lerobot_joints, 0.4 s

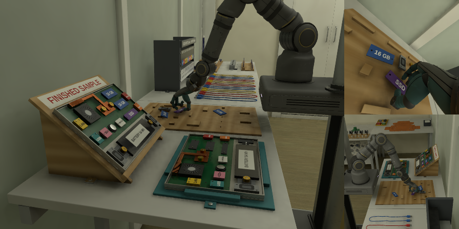R joints -25 45 -18 119 36 -15 -1, 493 19 775, 0 0 -100, 93 -37 0, 16, tips 14 19 90, 14 60 92, 5 37 62. Torso joints 556. Base. Camera 254 1166 1124, 22 -93 -30, -97 -23 -1
{"j1.pos": -25.5, "j2.pos": 44.7, "j3.pos": -18.0, "j4.pos": 118.8, "j5.pos": 36.4, "j6.pos": -15.3, "j7.pos": -0.7, "grip.pos": 20, "thumb_x.pos": 13.8, "thumb_y.pos": 19.3, "thumb_z.pos": 90.1, "index_x.pos": 14.0, "index_y.pos": 59.7, "index_z.pos": 91.7, "middle_x.pos": 5.3, "middle_y.pos": 36.8, "middle_z.pos": 62.0, "t1.pos": 556.3, "forward.pos": 0.0, "left.pos": 0.0, "turn_left.pos": 0.0}

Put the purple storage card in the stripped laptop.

{"j1.pos": -25.5, "j2.pos": 44.6, "j3.pos": -18.0, "j4.pos": 118.8, "j5.pos": 36.5, "j6.pos": -15.3, "j7.pos": -0.7, "grip.pos": 9, "thumb_x.pos": 14.8, "thumb_y.pos": 24.1, "thumb_z.pos": 91.1, "index_x.pos": 15.2, "index_y.pos": 50.8, "index_z.pos": 91.8, "middle_x.pos": 5.3, "middle_y.pos": 36.2, "middle_z.pos": 61.6, "t1.pos": 556.3, "forward.pos": -0.1, "left.pos": 0.0, "turn_left.pos": 0.0}
